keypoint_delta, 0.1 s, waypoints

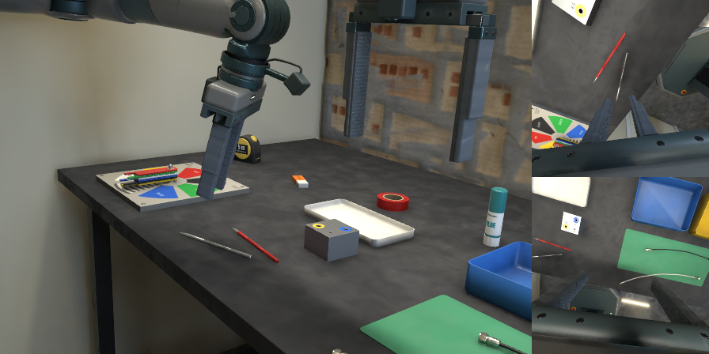R 153 115 582, 0 100 0, 65 0 -76, 128. L -74 243 801, -24 96 12, -29 4 -96, 36. Camera 343, 1 27 96, 100 -4 0

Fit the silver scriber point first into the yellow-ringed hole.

R500500500 L514533484481494522507497511
